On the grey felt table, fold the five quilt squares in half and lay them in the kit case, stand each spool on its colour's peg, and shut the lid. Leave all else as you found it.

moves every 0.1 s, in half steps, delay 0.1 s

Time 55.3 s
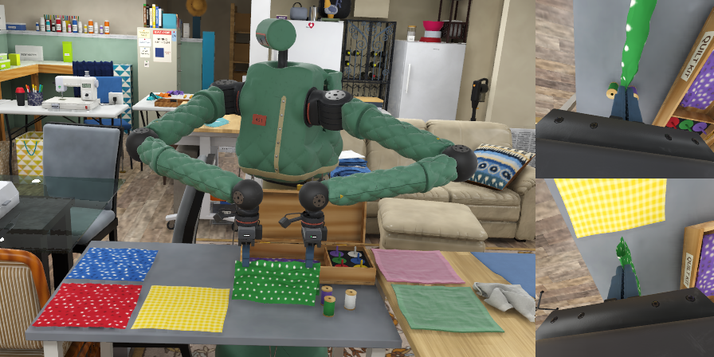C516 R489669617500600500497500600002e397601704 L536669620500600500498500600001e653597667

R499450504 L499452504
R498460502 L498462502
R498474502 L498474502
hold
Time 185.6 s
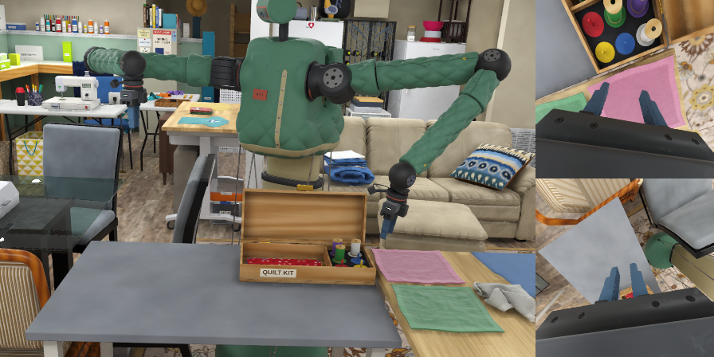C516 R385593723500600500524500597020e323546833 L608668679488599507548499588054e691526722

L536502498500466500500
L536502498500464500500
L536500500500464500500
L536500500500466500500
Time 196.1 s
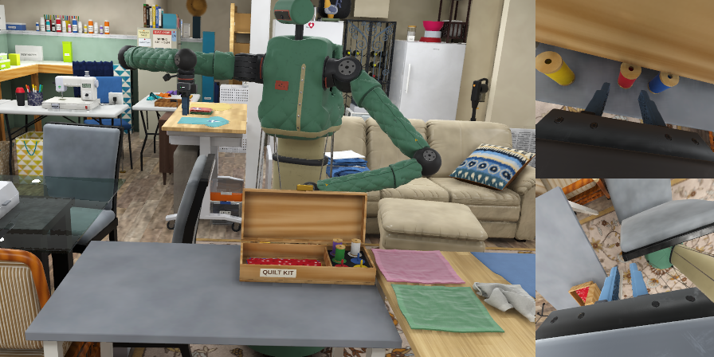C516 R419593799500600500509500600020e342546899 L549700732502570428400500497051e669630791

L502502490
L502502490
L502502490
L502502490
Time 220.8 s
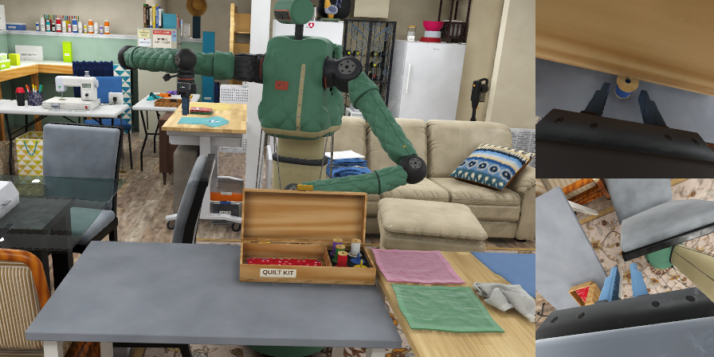C516 R419593799500600500509500600020e342546899 L532701725501570428400500498051e654637786

L502502490
L502500490
L502502490
L502500490
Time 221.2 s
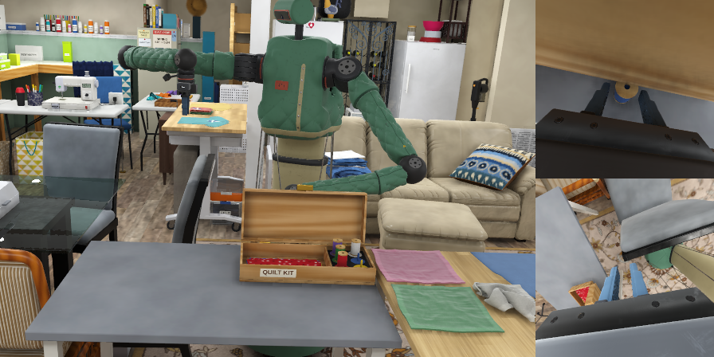C516 R419593799500600500509500600020e342546899 L533701723501570428400500498051e653637786

L503502491
L501500496
hold
hold
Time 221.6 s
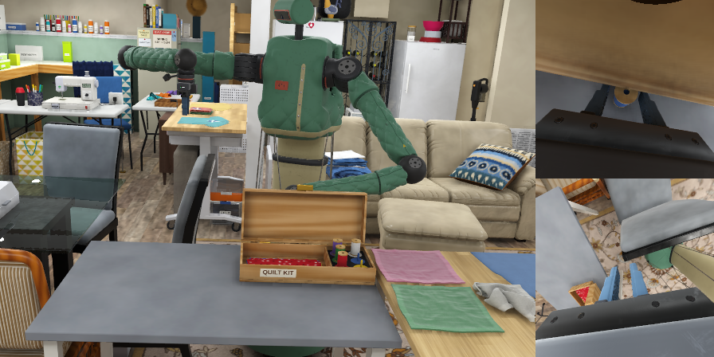C516 R419593799500600500509500600020e342546899 L532701721501570428400500498051e653637785

L502502502500500500496
hold
hold
L502500502500500500496
hold
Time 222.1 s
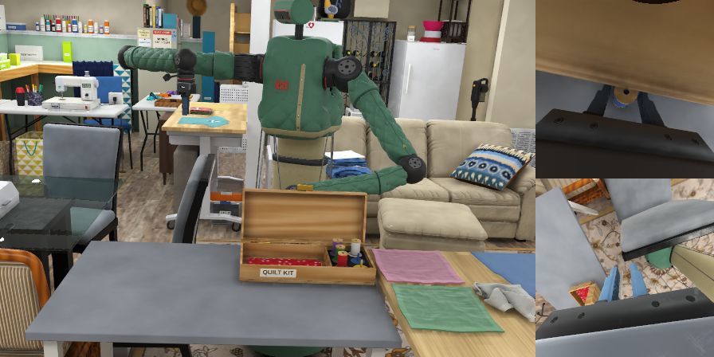C516 R419593799500600500509500600020e342546899 L533701721502570428400500498043e653637785

L502500500498500500496
hold
L502502502500500500496
hold
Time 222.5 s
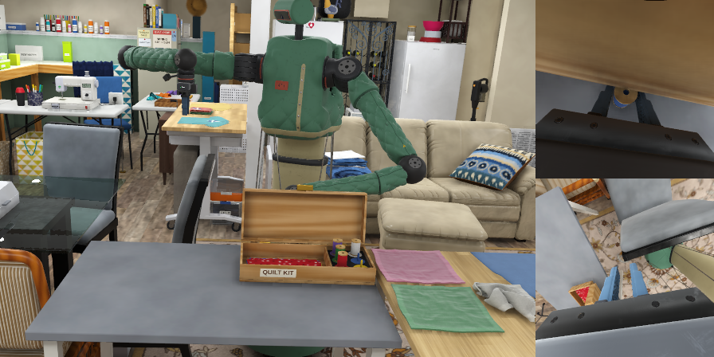C516 R419593799500600500509500600020e342546899 L533701721502569428400500498035e653637785

L502500502500500500496
hold
L502502502500500500496
hold
L502502502500500500496
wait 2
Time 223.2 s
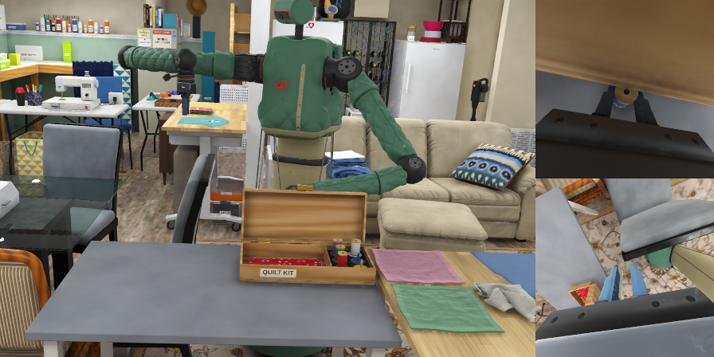C516 R419593799500600500509500600020e342546899 L533701721502570428400500498032e653637785

hold
L501500504
L501500506e497494492
L502500510e497494492
L502500512
L502500514
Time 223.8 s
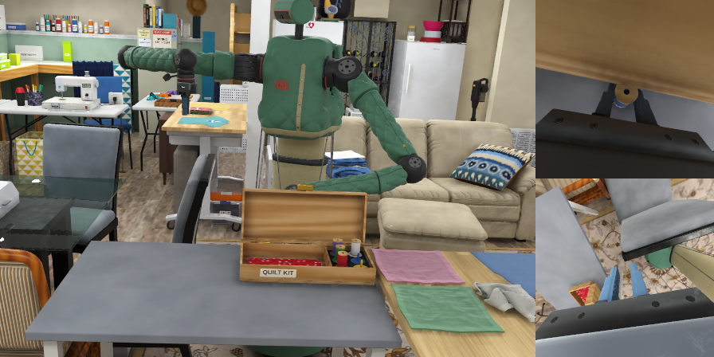C516 R419593799500600500509500600020e342546899 L532701723502570428400500498032e653637785

L502500512
L502502512
L502502514
L502500514
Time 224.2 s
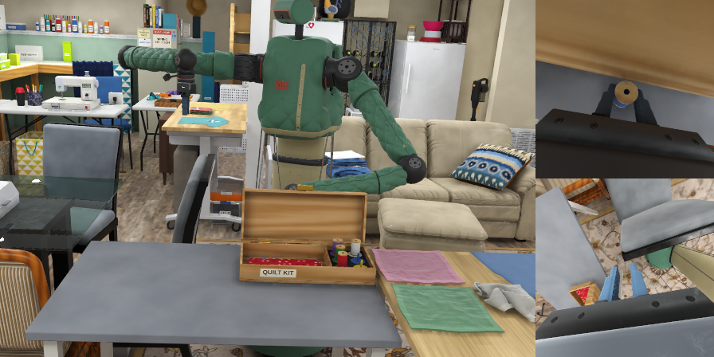C516 R419593799500600500509500600020e342546899 L532701725502570428400500498032e653637786

L502500514
L502502514
L502502514
L502500514
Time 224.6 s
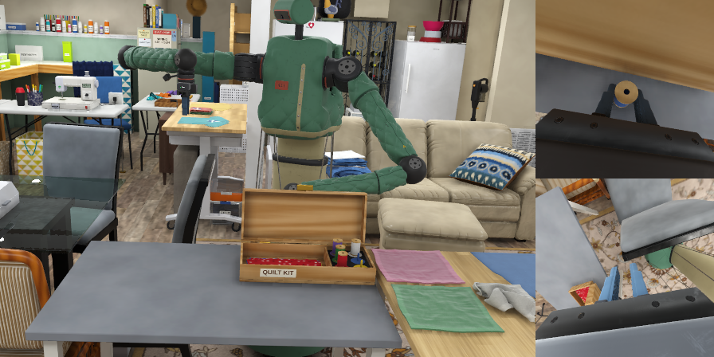C516 R419593799500600500509500600020e342546899 L532701728502570428400500498032e654638787

L502500512
L502500510
L501500508
hold
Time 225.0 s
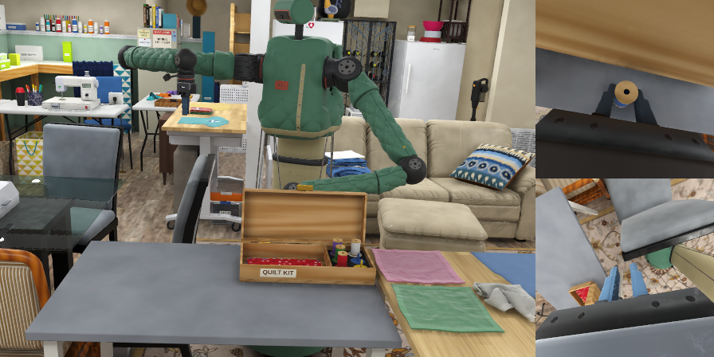C516 R419593799500600500509500600020e342546899 L532700730502570428400500498032e654638787

L503502504
hold
hold
L503494504
L505484507
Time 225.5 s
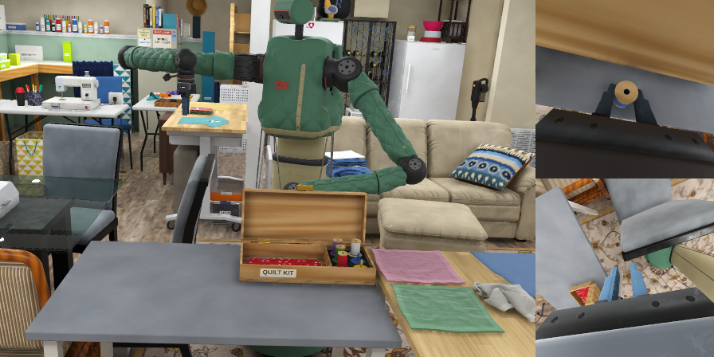C516 R419593799500600500509500600020e342546899 L532700730502570428400500498032e654638788

L510470515e509486491
L513458520e515482492
L516452524e519480493
L522454525e522480497
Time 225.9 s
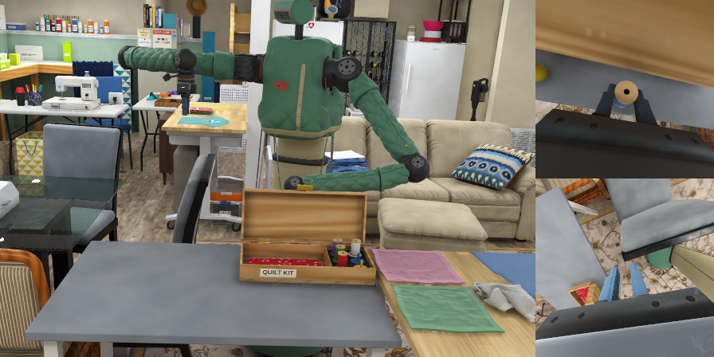C516 R419593799500600500509500600020e342546899 L534692734502570428400500498032e658635787

L532460523500502500500e533474501
L547466519e546468507
L563474515502504502500e561458513
L579482512504506501500e574448519
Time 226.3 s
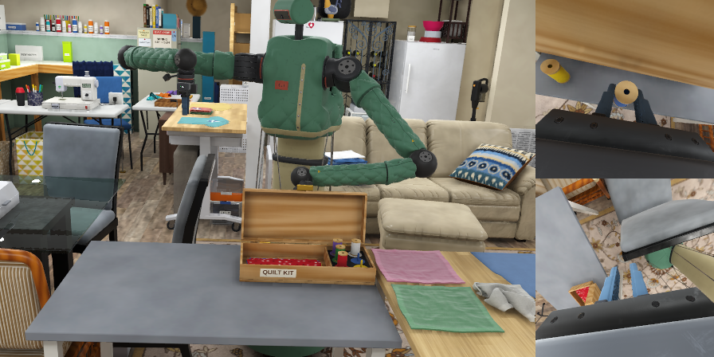C516 R419593799500600500509500600020e342546899 L543684738500570429400500500032e668629789

L589488511506508499500e581440524
L593490510506508499500e581434528
L592490508504508499500e580428530
L594488508504508499500e576424533
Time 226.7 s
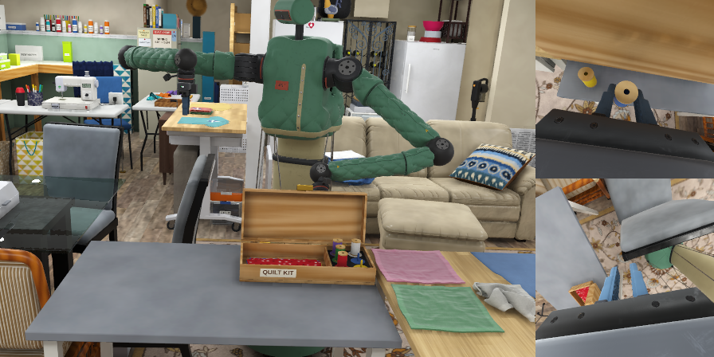C516 R419593799500600500509500600020e342546899 L562682740496573431400500505032e685615796

L593490510506508499500e574422535
L593490510506508499500e571420540
L593490510504508499500e567416540
L595490510504506499500
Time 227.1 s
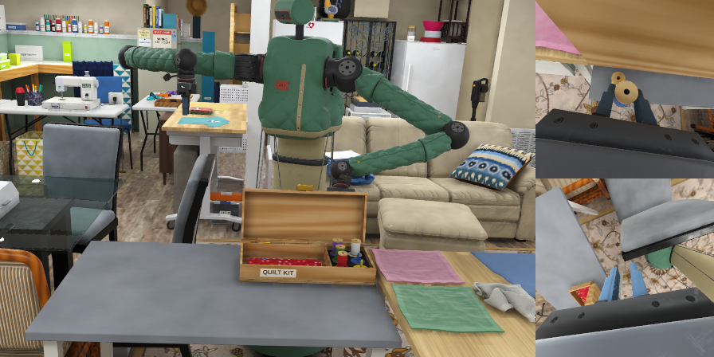C516 R419593799500600500509500600020e342546899 L581679741493575434401500511032e701598805

L592490508506506501500
L592488508506508501500
L588488505506508499500
L577492498506510499500
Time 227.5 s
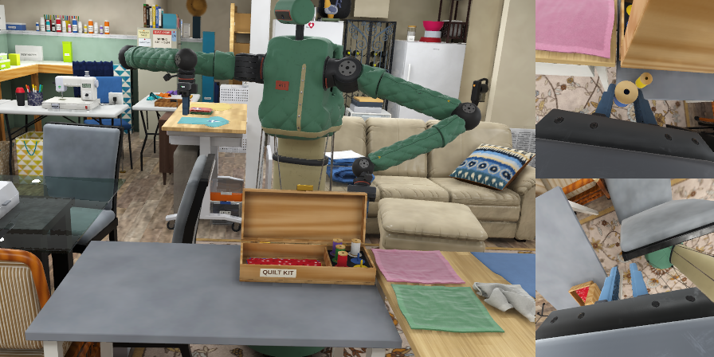C516 R419593799500600500509500600020e342546899 L600677743489578438401500516032e713580815

L558494485506518497500
L543494475504526497500
L525496464504532497500
L515496455506536497500
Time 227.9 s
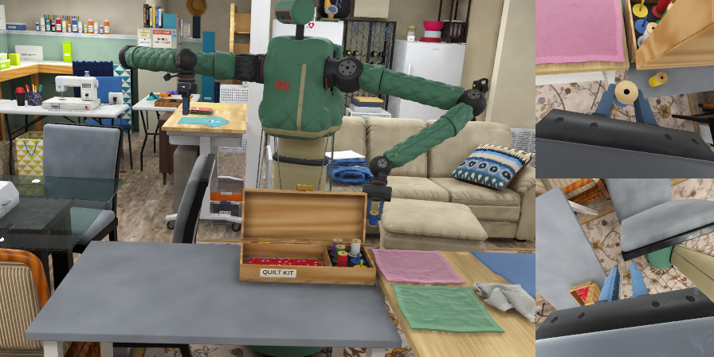C516 R419593799500600500509500600020e342546898 L609675738481580443406501533032e717570820

L511496452506536497500
L509496450504536497500
L509498452503536495500
L507496452503536495500
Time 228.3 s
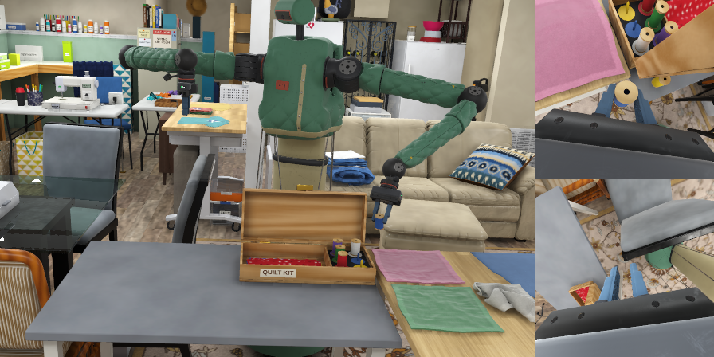C516 R420593799500600500509500600020e342546898 L612675727469583453417501556032e717568819

L509496452503536495500
L509496452506538497500
L509498452506538497500
L503496453504536497500
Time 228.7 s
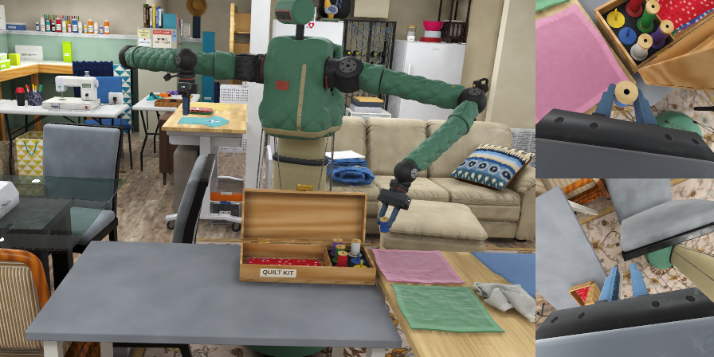C516 R420593799500600500509500600020e342546899 L614674716460585465435500576032e715570815

L493498455502536498500
L483498454502536500500e470526452
L464498453499536506500
L450496453496534513500
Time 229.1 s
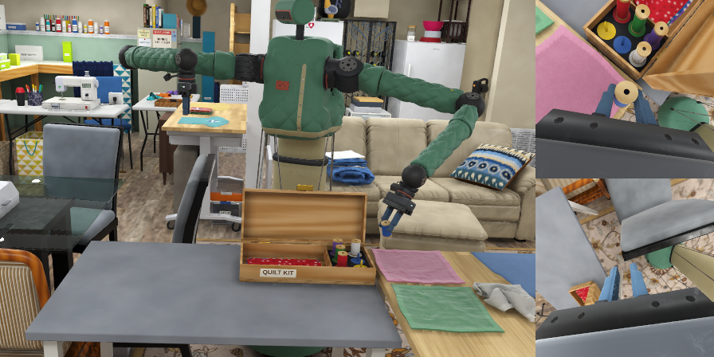C516 R420593799500600500509500600020e342546899 L610673706452585477456499590032e710575807

L438498455495532517500
L432496454493532519500
L430498454493532519500
L433500456495532519500
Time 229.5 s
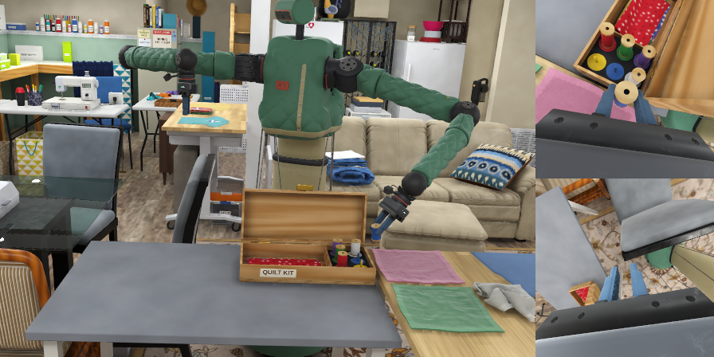C516 R420593799500600500509500600020e342546899 L597673696437577487478498598032e702585798

L437502461495532517500
L446504468495530517500
L464512477496518511500
L478518485e465522471
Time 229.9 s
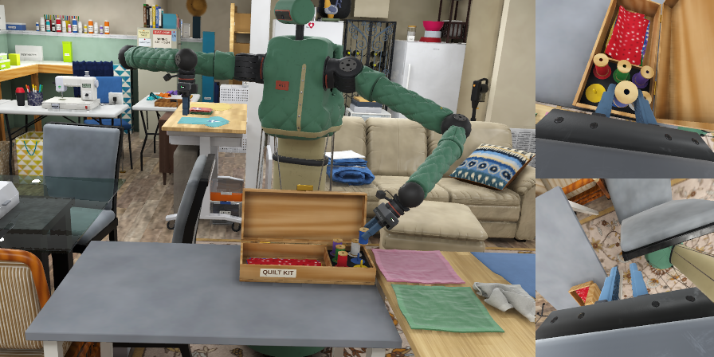C516 R419593798500600500509500600020e342546899 L586674688428569498498500600032e692595790

L489522494
L498522500
L501522504
L500514502
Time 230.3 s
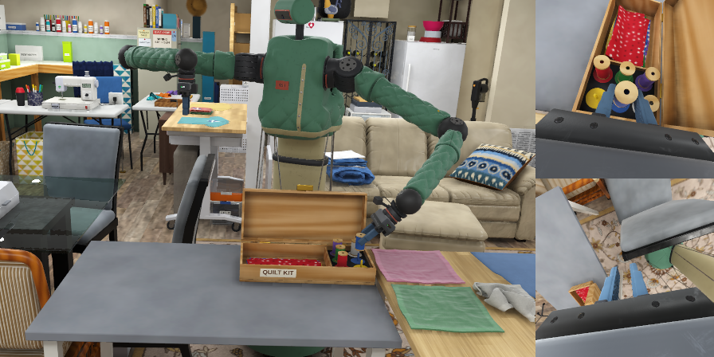C516 R420593799500600500509500600020e342546899 L585679687428569498498500600032e690597789

hold
hold
hold
hold
hold
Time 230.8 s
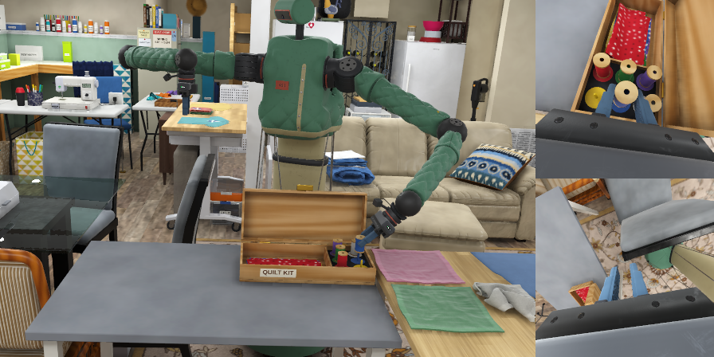C516 R419593799500600500509500600020e342546899 L585680687428569498498500600032e689598788

hold
L498498502
hold
L498500502
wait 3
L499502504
L499504504500500498500
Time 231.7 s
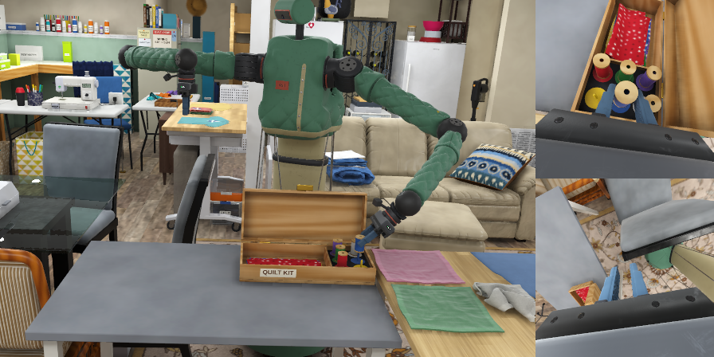C516 R419593799500600500509500600020e342546899 L585679687428569498498500600032e689598788

L499508504
L500510502
L501512504
L500510502
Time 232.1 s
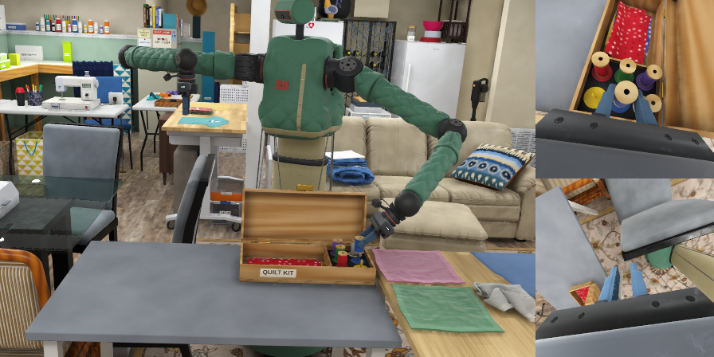C516 R419593799500600500509500600020e342546899 L585681688428570498498500600032e689598788

L500510502
L500510502
L498510502
L498510502
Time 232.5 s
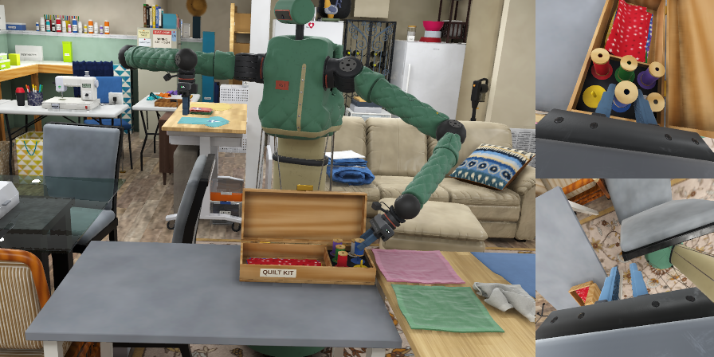C516 R419593799500600500509500600020e342546899 L585683688428570498498500600032e688599788

L500512502
L501512504
L501512504
L500510502
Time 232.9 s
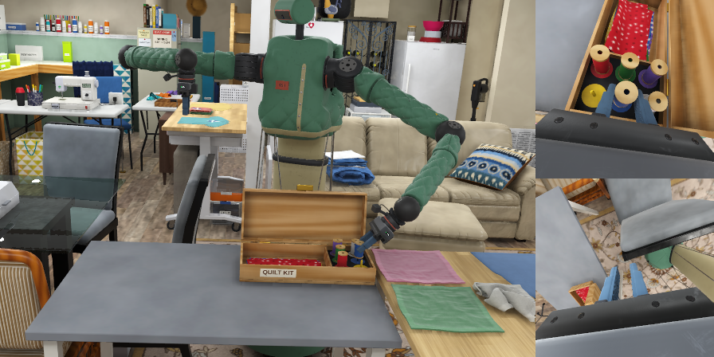C516 R419593799500600500509500600020e342546899 L585686688428570498498500600032e688601788

L500510502
L498510502
L498510502
L498510502
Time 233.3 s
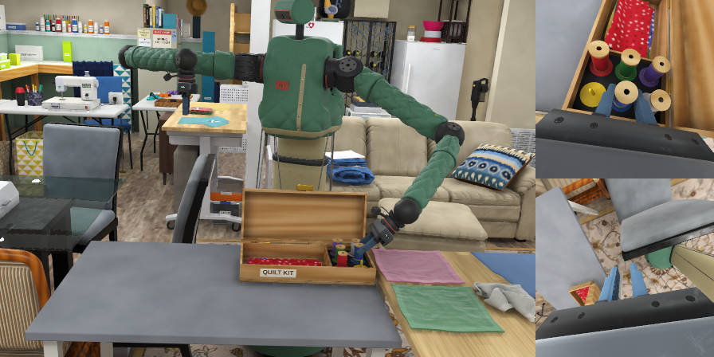C516 R419593799500600500509500600020e342546899 L584688688428570498498500600032e687602788

L500510502
L500508502
L500504502
L500500502
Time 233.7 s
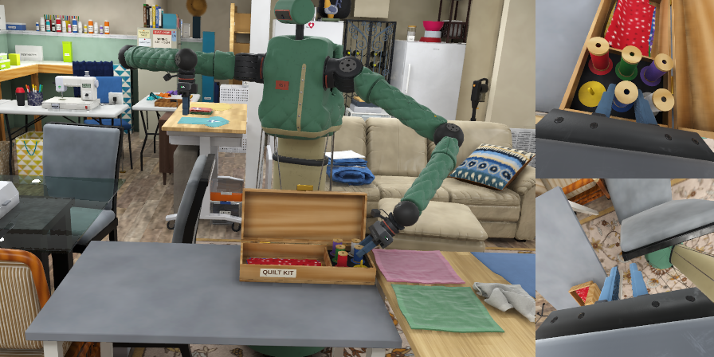C516 R419593799500600500509500600020e342546899 L584689688428569498498500600032e686603788

hold
hold
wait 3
L500500502500500500510
hold
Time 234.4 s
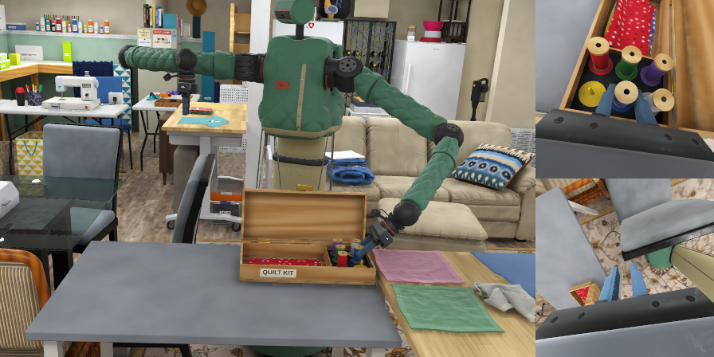C516 R419593799500600500509500600020e342546899 L584689688428570498498500600032e686603788

hold
hold
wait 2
L502494502
L507486503
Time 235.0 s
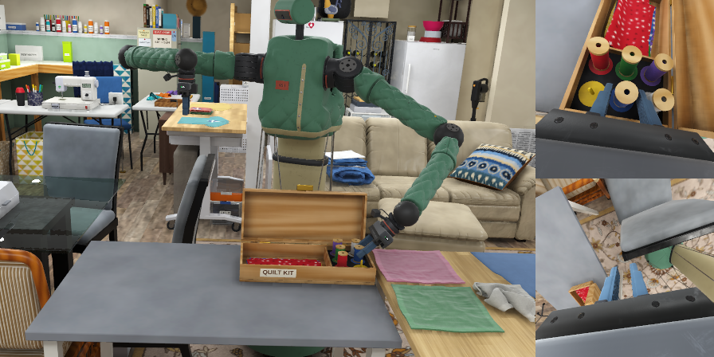C516 R419593799500600500509500600020e342546899 L585689688428570498498500600042e686603788

L512472502
L519462503
L523458505
L526460508500500498510
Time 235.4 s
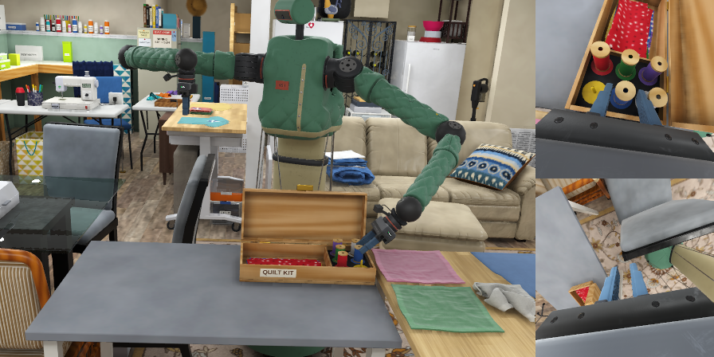C516 R419593799500600500509500600020e342546899 L588683688428570498498500600042e690599790

L529466518501494496500
L536474525503486491500
L546484535504476487500
L549488543504470483500
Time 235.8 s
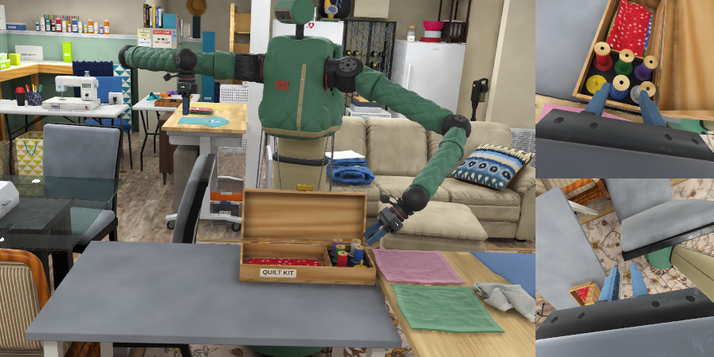C516 R420593799500600500509500600020e342546899 L594676691432573494491499600052e698591796

L552492549504468483500e541442532
L552496551505468483500
L554496550505468481500
L548498551505468481500
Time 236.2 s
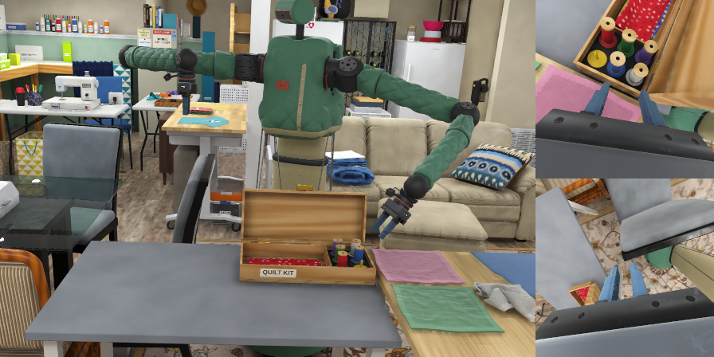C516 R420593799500600500509500600020e342546899 L605675701444581482468499595052e707578804

L538498551504468485500
L528500552502466490500
L516502552499464496500
L502504554496464501500
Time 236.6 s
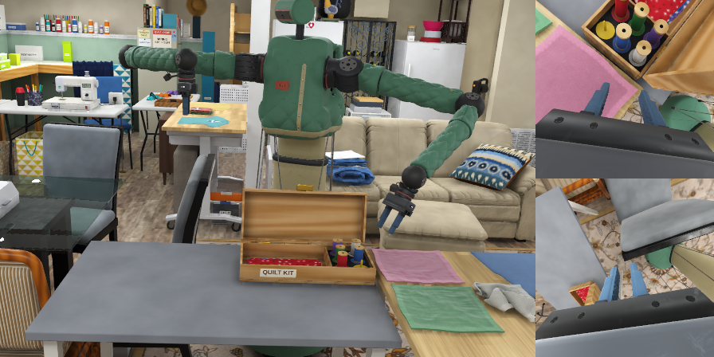C516 R420593799500600500509500600020e342546899 L613675711458586472446501584052e713571812

L494506554494464503500
L490506554495464505500
L488506556497464505500
L488506554495464505500
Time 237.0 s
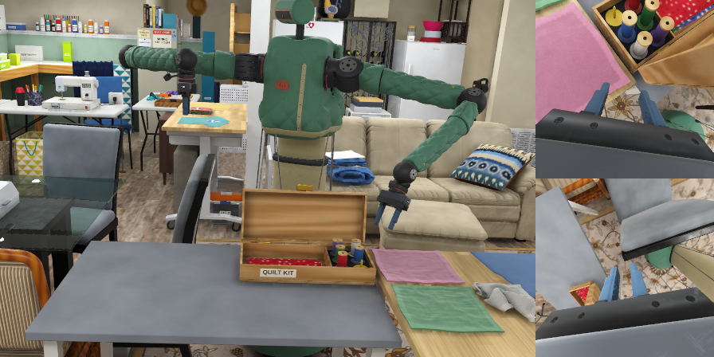C516 R420593799500600500509500600020e342546899 L612676722464584459426502568052e716569817

L490506554494462503500
L492506554494462503500
L492506554494462503500
L490506554495464505500
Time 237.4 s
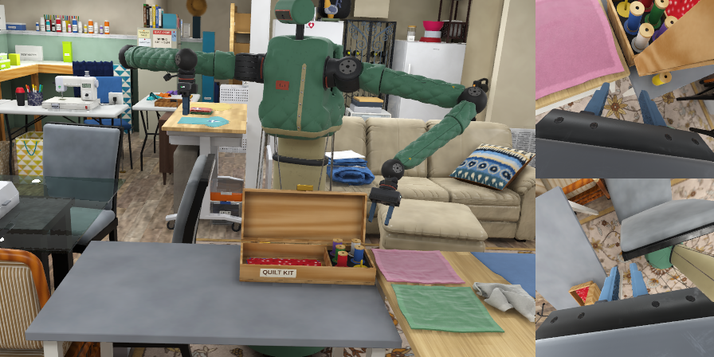C516 R420593799500600500509500600020e342546899 L610677733475582448411502546052e717569820

L484508551495464505500
L476512544494464503500
L463520534492468503500
L449526522490476502500e468572464
